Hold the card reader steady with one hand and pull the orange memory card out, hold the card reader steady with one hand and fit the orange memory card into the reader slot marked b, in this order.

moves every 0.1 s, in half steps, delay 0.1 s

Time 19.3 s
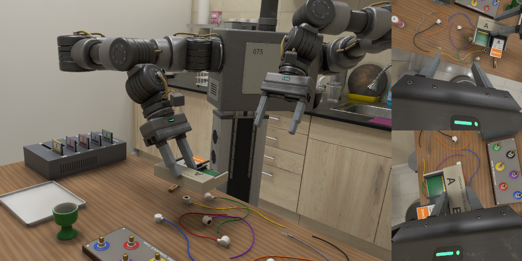C517 R493574426546582465439500421044e416517491 L547551438470587460420500561075e627489479

R405500561
R405500561
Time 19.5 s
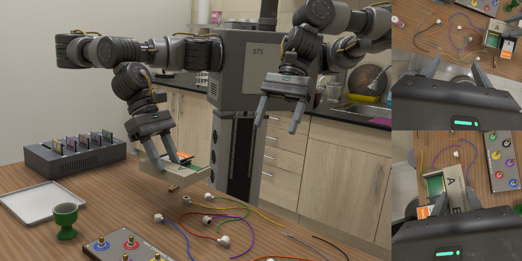C517 R484574432546582465439500421044e411517502 L547551438470587460420500561075e627489479

R405498561501498498500
R405498561e475494606
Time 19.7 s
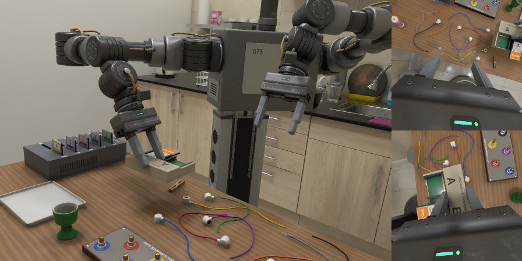C517 R474574437546582465440500420044e407515512 L547551438470587460420500561075e627489479

R405500561e481498604
R407504559e487500598
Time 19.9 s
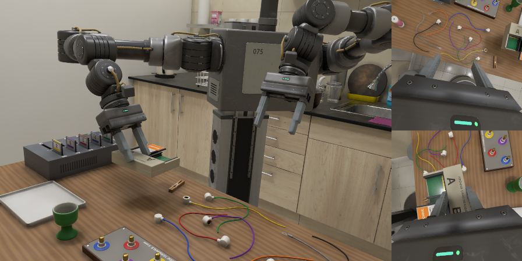C517 R465575443547581465440501420044e405515523 L547551438470587460420500561075e627489479

R410518558e490496590
R414536553e495498577
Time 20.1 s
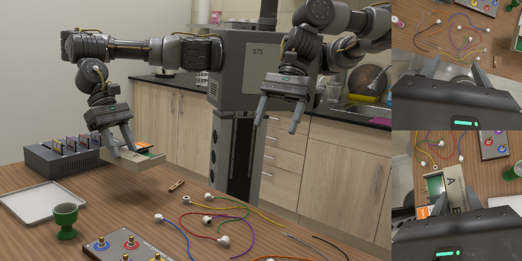C517 R455576449547581466440501420044e404515532 L547551438470587460420500561075e627489479

R428554546
R447570534
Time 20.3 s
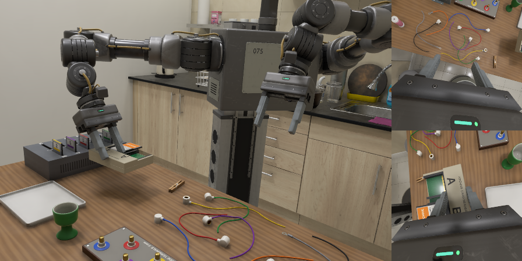C517 R448581454547581466440501420044e404515539 L547551438470587460420500561075e627489479

R466572522
R483564511
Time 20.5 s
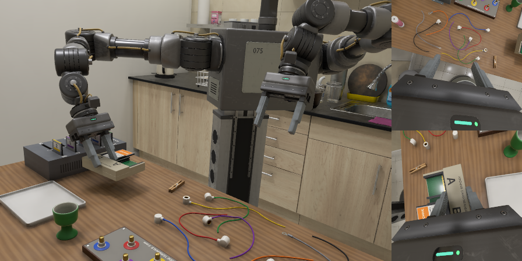C517 R444589456547581466440501420044e404515540 L547551438470587460420500561075e627489479

R492550505
R499532504
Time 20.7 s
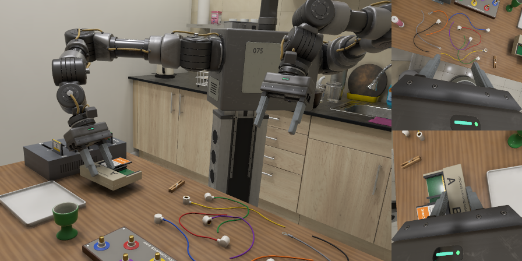C517 R443594457547581466440501420044e404515539 L547551438470587460420500561075e627489479

R499520502
R501510503
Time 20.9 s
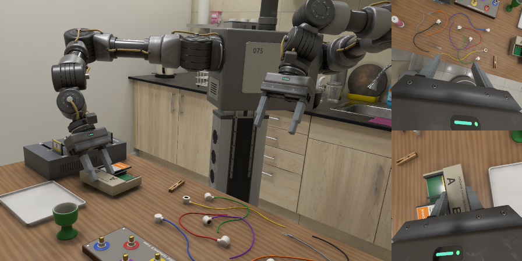C517 R443597457547582466440501420044e404515539 L547551438470587460420500561075e627489479

R502504501
hold
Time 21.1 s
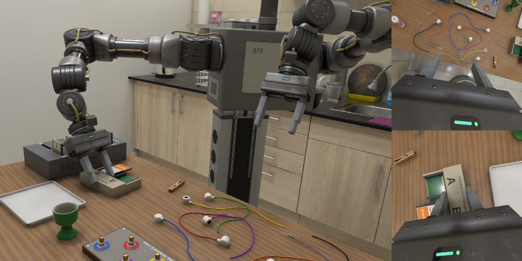C517 R443597457547582466440501420044e404515538 L547551438470587460420500561075e627489479

hold
R500498500
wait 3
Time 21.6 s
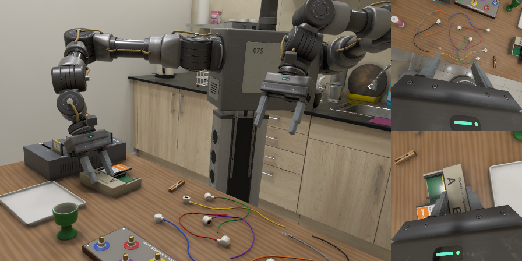C517 R443597457547582466440501420044e404515538 L547551438470587460420500561075e627489479

R502500501500500500522
hold
hold
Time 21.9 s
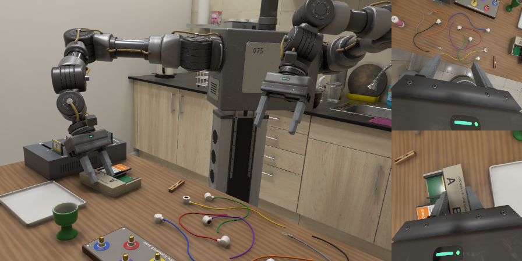C517 R443597457547582465440500420055e404515538 L547551438470587460420500561075e627489479

hold
hold
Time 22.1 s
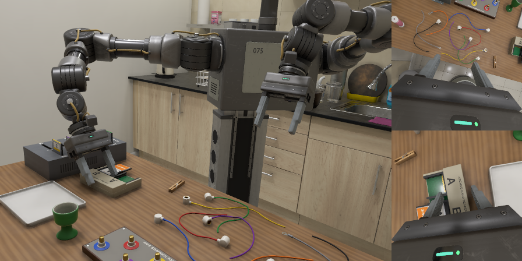C517 R443597457547582466440501420066e404515538 L547551438470587460420500561075e627489479

hold
R497494503
R488478508
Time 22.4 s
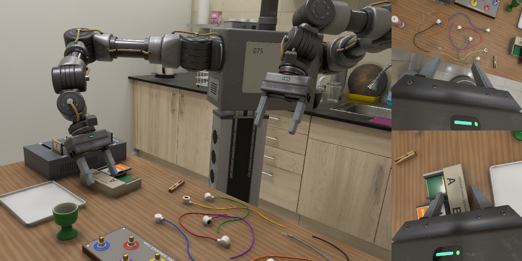C517 R443597457547582466440501420066e404515539 L547551438470587460420500561075e627489479

R479458518
R468436524
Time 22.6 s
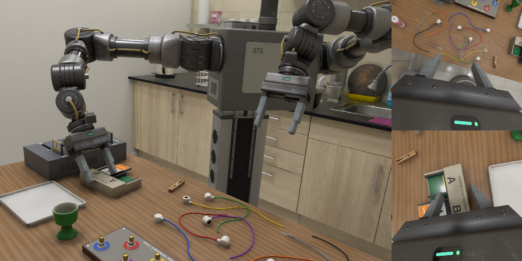C517 R441594458547582466440501420066e404514541 L547551438470587460420500561075e627489479

R461424530
R458418531e507478543
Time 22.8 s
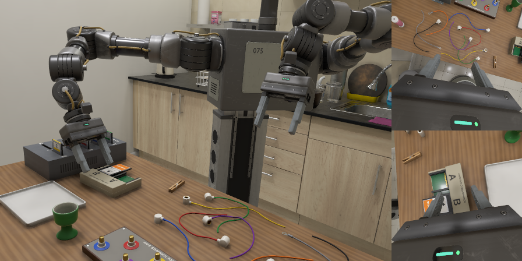C517 R437586461547582465440501420066e405512546 L547551438470587460420500561075e627489479

R462424528e504484540
R471440521
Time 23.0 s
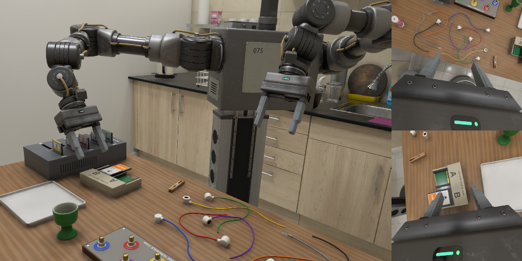C517 R433578464546582465440500420066e405510551 L547551438470587460420500561075e627489479

R482464515
R492482505
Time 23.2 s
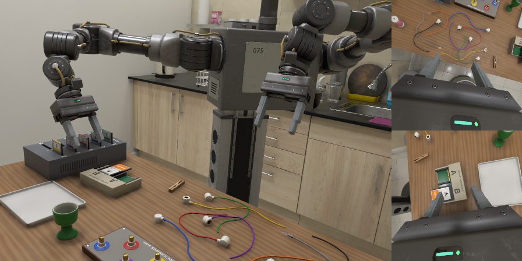C517 R431574466546582466440501420066e406509552 L547551438470587460420500561075e627489479

hold
hold
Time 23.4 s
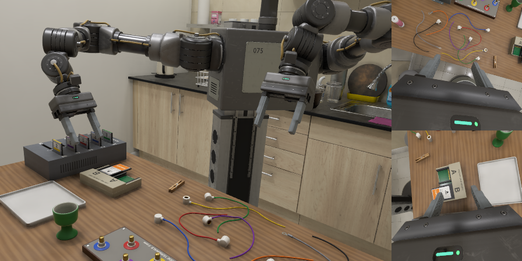C517 R430573466547582466440501420066e406508552 L547551438470587460420500561075e627489479

hold
hold
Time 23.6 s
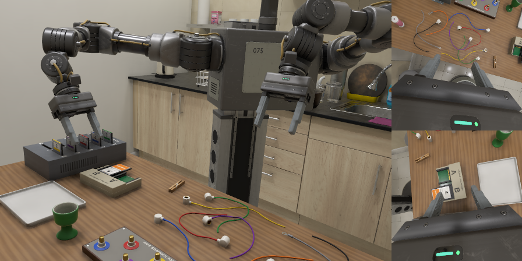C517 R430573466547582466440501420066e406508552 L547551438470587460420500561075e627489479

hold
hold
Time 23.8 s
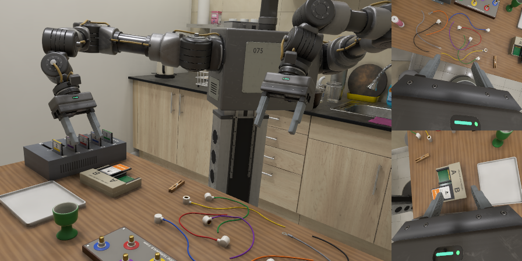C517 R430573466547582466440501420066e406508552 L547551438470587460420500561075e627489479

hold
hold
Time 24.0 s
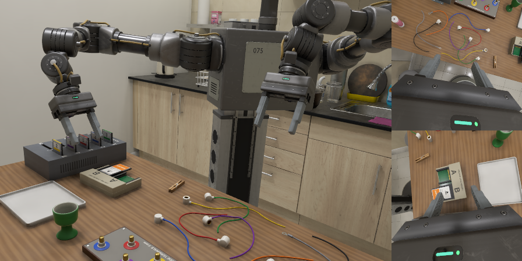C517 R430573466547582466440501420066e406508552 L547551438470587460420500561075e627489479

hold
hold
